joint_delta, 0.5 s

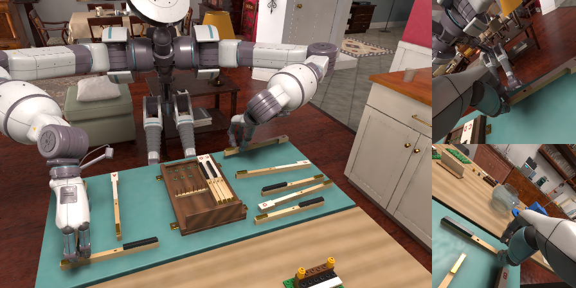R joints 139 46 -110 93 65 -52 50, 909 -237 67, 7 -8 -99, 99 12 6, 21, tips 22 38 154, 30 79 155, 5 78 155. L joints 133 62 -102 116 129 -94 -112, 520 254 52, -3 -9 -100, 96 28 -5, 7, tips 21 -44 155, 30 -71 156, 6 -72 155. Torso joints 286. Base. Camera 1414 -12 651, -83 16 -54, 18 98 1

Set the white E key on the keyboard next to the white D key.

R498500499499499502501501t500500500i500500500m500500500 L532488530491450665709493t500479493i499515495m500509496 T502 B500500500
